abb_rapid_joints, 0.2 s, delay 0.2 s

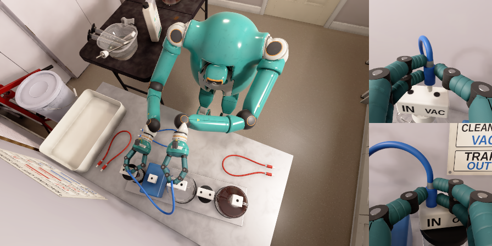R joints 45 26 -19 87 -24 -37 143, 726 -212 190, 100 -1 -1, -1 -100 4, 6, tips 0 -11 143, 12 11 146, -12 13 147. L joints 77 12 -44 77 -26 -80 156, 703 10 309, 97 22 -5, 22 -98 -5, 8, tips 0 12 145, 12 -12 147, -12 -14 147. Torso joints 471. Base. Camera 746 148 1006, -35 -24 -90, -37 92 -10
T_ROB_R: MoveAbsJ [44.9,25.8,-19.0,87.4,-24.5,-36.5,143.1], vmax, fine, tool0;
T_ROB_R: g_MoveTo 6.3;
T_ROB_R: Set_thumb [0.0,-11.3,143.3];
T_ROB_R: Set_index [11.5,10.9,146.0];
T_ROB_R: Set_middle [-11.5,13.1,146.8];
T_ROB_L: MoveAbsJ [76.8,12.1,-43.7,77.3,-26.3,-79.9,155.9], vmax, fine, tool0;
T_ROB_L: g_MoveTo 8.2;
T_ROB_L: Set_thumb [0.0,12.3,145.1];
T_ROB_L: Set_index [11.5,-12.2,146.6];
T_ROB_L: Set_middle [-11.5,-13.7,146.8];
Set_torso [470.8];
Set_base [0.0,0.0,0.0];

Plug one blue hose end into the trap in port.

T_ROB_R: MoveAbsJ [45.3,26.0,-19.2,86.5,-23.4,-36.9,142.8], vmax, fine, tool0;
T_ROB_R: g_MoveTo 0.0;
T_ROB_R: Set_thumb [0.0,27.4,112.7];
T_ROB_R: Set_index [11.5,-23.2,124.3];
T_ROB_R: Set_middle [-11.5,-23.7,124.4];
T_ROB_L: MoveAbsJ [77.0,12.1,-43.7,76.9,-26.2,-79.7,156.0], vmax, fine, tool0;
T_ROB_L: g_MoveTo 0.0;
T_ROB_L: Set_thumb [0.0,-8.7,134.1];
T_ROB_L: Set_index [11.5,4.3,139.1];
T_ROB_L: Set_middle [-11.5,4.7,139.0];
